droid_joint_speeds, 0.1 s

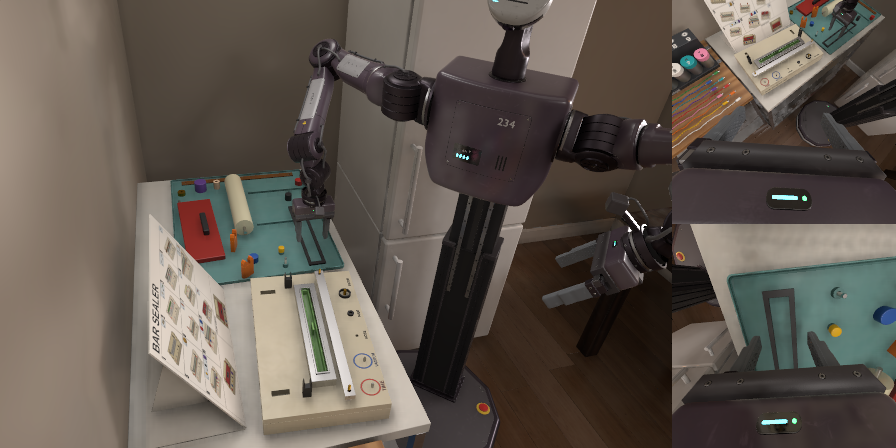R joints 85 119 -126 131 -58 -25 52, 161 -409 944, -3 -2 -100, 68 -73 0, 66. L joints 138 65 -126 102 -62 54 49, 468 218 1288, -2 -67 -74, -100 3 0, 110. Torso joints 877. Base. Camera 1234 160 1830, -75 -34 -57, -46 89 6

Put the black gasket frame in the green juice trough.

[-0.04, -0.01, -0.14, -0.07, 0.21, -0.04, -0.13, 0.40, 0.01, 0.01, 0.00, 0.01, -0.01, 0.00, 0.00, 0.00, 0.000, 0.000, 0.000, 0.00]
